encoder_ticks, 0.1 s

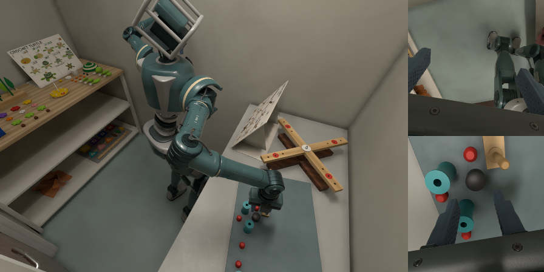R joints 78 142 -105 105 -85 66 -81, 23 -621 102, 1 2 -100, 65 -76 0, 43. L joints 150 85 -114 125 -65 115 -136, 284 362 351, 1 0 -100, -1 -100 0, 110. Torso joints 433. Base. Camera -358 -762 865, 43 56 -71, 79 -61 0
2931,3664,853,3240,1086,2795,1131,43,3752,3015,745,3469,1309,3360,500,110,433,0,0,2048

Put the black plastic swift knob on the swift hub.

2935,3657,834,3235,1079,2780,1131,43,3752,3016,745,3469,1309,3360,500,110,433,0,0,2048
